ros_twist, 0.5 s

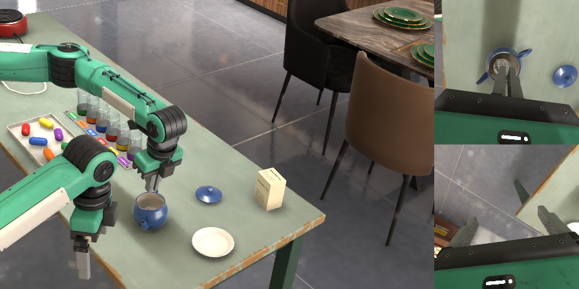R 668 -187 991, 0 0 -100, 0 100 0, 110. L 725 130 910, -16 15 -98, 70 72 0, 5. Camera 894 -933 1756, -2 83 -55, 99 8 10

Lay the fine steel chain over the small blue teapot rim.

right_twist: {linear: {x: 0.000, y: 0.000, z: 0.000}, angular: {x: 0.00, y: 0.00, z: 0.00}}
right_gripper: {position: 0.110}
left_twist: {linear: {x: -0.011, y: 0.006, z: -0.027}, angular: {x: -0.02, y: -0.02, z: -0.02}}
left_gripper: {position: 0.008}
